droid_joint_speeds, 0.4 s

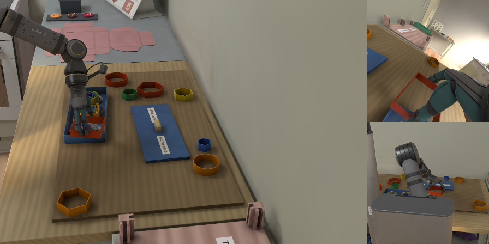R joints -53 25 -44 103 -23 66 128, 472 -4 955, 21 -5 -98, -21 -98 0, 81, tips 12 -12 103, 18 86 105, 4 85 105. Torso joints 516. Base. Camera 523 -1226 1661, 16 85 -50, 98 -17 3

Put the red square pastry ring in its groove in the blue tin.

[-0.24, 0.23, 0.23, -0.36, 0.13, 0.28, 0.19, 0.13, 0.000, 0.000, 0.000, 0.000, 0.000, 0.000, 0.000, 0.000, 0.000, 0.000, 0.000, 0.000, 0.000]
